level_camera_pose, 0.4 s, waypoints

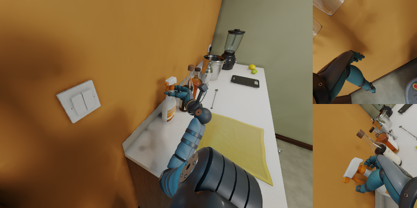R 79 333 549, -81 6 59, 59 13 80, 78, tips 15 1 125, 21 92 125, 4 95 125, -12 95 122, -28 96 107. L -292 657 -126, 0 100 0, 85 0 -52, 96, tips 15 12 123, 21 -106 124, 4 -106 125, -13 -107 122, -28 -104 102. Camera 1454, 0 61 79, 100 0 0
R520583387419506559559513580078t500500500i500500500m500500500r500500500l500500500 L427664218500600500585500448096t500500500i500500500m500500500r500500500l500500500

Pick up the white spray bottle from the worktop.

R517583389419506559559513580081t500498499i500502500m500499500
